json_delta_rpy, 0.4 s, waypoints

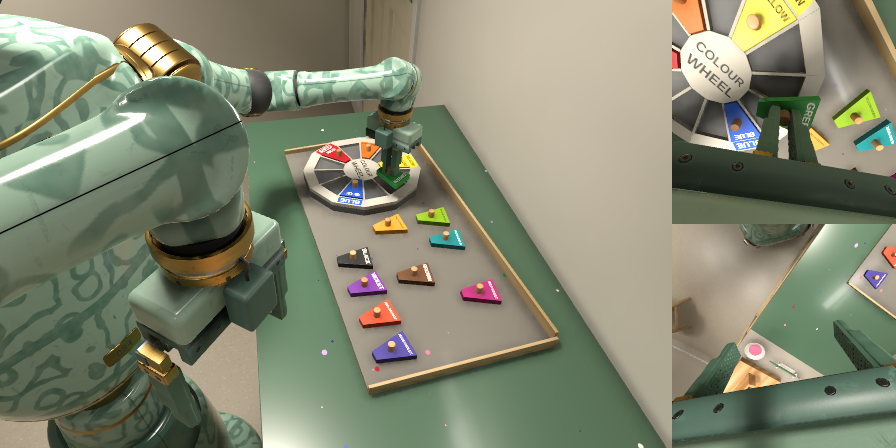R 411 -27 378, 0 0 -100, 0 100 0, 110. L 249 647 91, -1 -1 -100, 99 -17 0, 11. Base. Camera 616 -193 749, -39 63 -67, 86 51 -1

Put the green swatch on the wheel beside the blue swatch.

{"right": {"position": {"x": 0.2, "y": -0.3, "z": 0.0}, "rotation": {"roll": 0.1, "pitch": -0.1, "yaw": 0.0}}, "left": {"position": {"x": -14.9, "y": 17.1, "z": -17.8}, "rotation": {"roll": 0.2, "pitch": 0.1, "yaw": -4.0}, "grip": 0.00}, "base": {"forward": 0.2, "left": -0.1, "turn_left": 0.0}}
